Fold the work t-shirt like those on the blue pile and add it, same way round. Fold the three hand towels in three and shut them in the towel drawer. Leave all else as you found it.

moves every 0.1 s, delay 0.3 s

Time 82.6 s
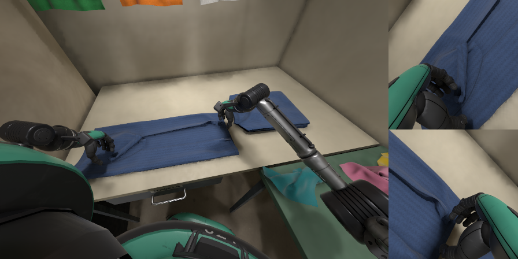C550 R528610345502600495470505595046t515516624i521577625m504578625r487579622l472580609e582582257 L413609305498598480491480402047t515484625i521422626m504422625r487422622l472420610e401587213 E517546

R502499497500497500500t500506500m500499500 L506497506501502500500t500494500m500501500l500502500
R504498493501492500500t500502500m500498500 L514494514501505499500t500498500i500502500m500502500r500502500l500501500
R506496489501487501500 L523491523502509499500l500502500
R506495486501484501500 L531488530503512499500
R507495485501483501500 L535488532504513498500
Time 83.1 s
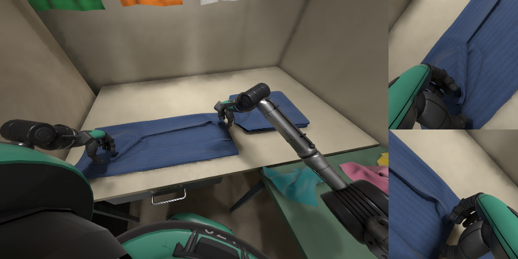C550 R529610345502600495468505595043t515518624i521576625m504576625r487576622l472578609e582582256 L414609306498598481490481402043t515482625i521425626m504424625r487424622l472421610e400587214 E517546

R507496485500482501500 L536489531504513498500
R506496486500482501500 L536490530504513498500
R506496486501482501500 L537491530505513498500
R506497487501482501500 L538493529505512498500
R505498487500482501500 L539495528504512498500
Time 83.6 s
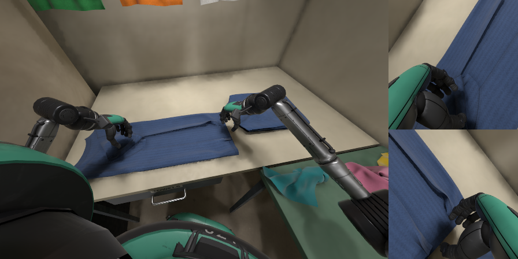C550 R532608338501600498444503583042t515519624i521576625m504575625r487576622l472578609e589582251 L429604320497599486470485406042t515482625i521425626m504424625r487424622l472423610e393587234 E517546

R504498489500483501500 L540496527504513498500
R503499490500483501500 L542497526504513498500
R503500490500485500500 L544499525503513498500
R502500490500487500500 L546500525502512498500
R502500490500488500500 L548501525502512498500
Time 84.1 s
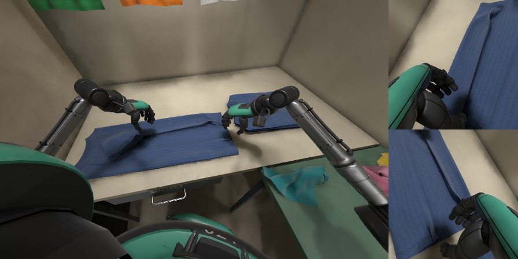C550 R534607332500600500421500561042t515519624i521576625m504575625r487576622l472578609e594581248 L448601335496600493450492414042t515482625i521425626m504424625r487424622l472423610e390582256 E517546

R502501491499488500500 L549502524502512497500
R502501492499489500500 L549503523502511498500
R501502493500489500500 L549503523501511498500
R501502493500489500500 L549504522501511498500
R502502493500489500500 L549505521502511498500
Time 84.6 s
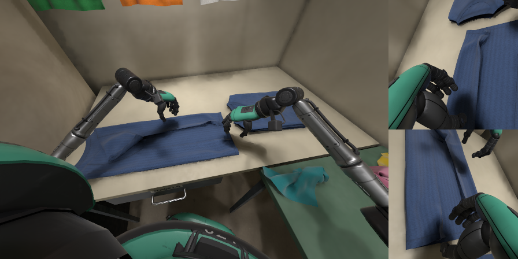C550 R536607327500600500408500540042t515519624i521576625m504575625r487576622l472578609e595580248 L471601348497600496432495427042t515482625i521425626m504424625r487424622l472423610e401582277 E517546

R502502493499489500500 L550507521502512498500
R501503493499489500500 L550508520502512498500
R501504494500488500500 L551509519502512498500
R501505494500488500500 L550511518501512499500
R501510494500487500500 L549515516501514499500
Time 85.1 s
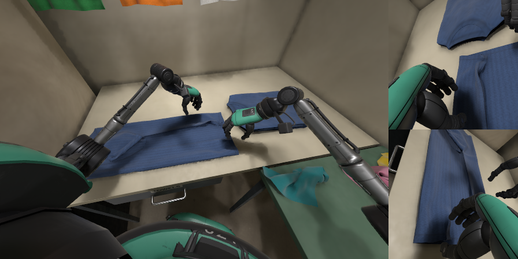C550 R537608323500600500402500521042t515519624i521576625m504575625r487576622l472578609e595579248 L495604360498600498419497441042t515482625i521425626m504424625r487424622l472423610e421584292 E517546

R500514495500487500500 L545520514502514498500
R499517496500489500500 L535522510502511498500
R498515498500492500500 L523520506501508499500
R499510499 L512512502
hold
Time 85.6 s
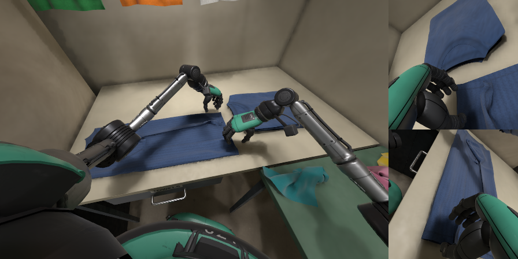C550 R537612320500600500400500499042t515519624i521576625m504575625r487576622l472578609e594579249 L519611369499600499408499461042t515482625i521425626m504424625r487424622l472423610e443579301 E517546

R500500499
hold
L500500499
hold
R500500500500499501500 L502500500500501500500
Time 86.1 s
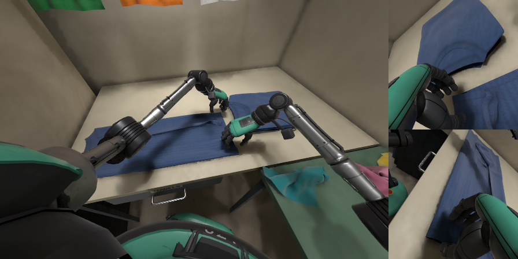C550 R537617320500600500400500492042t515519624i521576625m504575625r487576622l472578609e593580250 L525616371500600500405500467042t515482625i521425626m504424625r487424622l472423610e449578301 E517546

R501500499499498502500 L505500502500503501500
R502503499499497504500 L508503503500504502500
R503506499499496506500 L510507503499506502500
R502510499500496507500 L510510502499506502500
R501513500500497506500 L507513502500505502500
